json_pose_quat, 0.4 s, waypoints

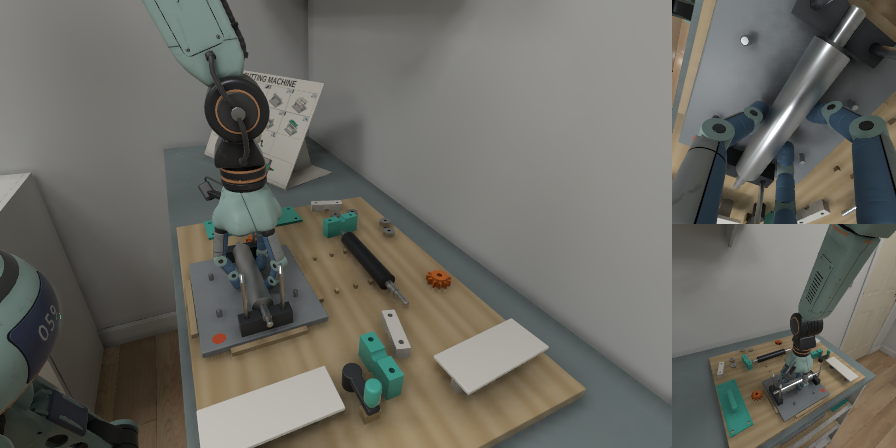R 383 -53 899, 0 -1 -100, 100 0 0, 40, tips 0 -25 153, 25 17 147, -25 17 148. Base. Camera 308 -504 1237, 37 79 -49, 91 -41 3
{"arm": {"position": [0.383, -0.053, 0.899], "rotation": [0.002, 0.705, 0.709, -0.002], "gripper": 0.040, "thumb": [0.000, -0.025, 0.153], "index": [0.025, 0.017, 0.147], "middle": [-0.025, 0.017, 0.148]}, "base": [0.000, 0.000, 0.000]}

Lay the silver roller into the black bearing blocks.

{"arm": {"position": [0.382, -0.059, 0.939], "rotation": [0.000, 0.717, 0.697, 0.001], "gripper": 0.088, "thumb": [0.000, -0.052, 0.146], "index": [0.052, 0.030, 0.146], "middle": [-0.051, 0.029, 0.146]}}
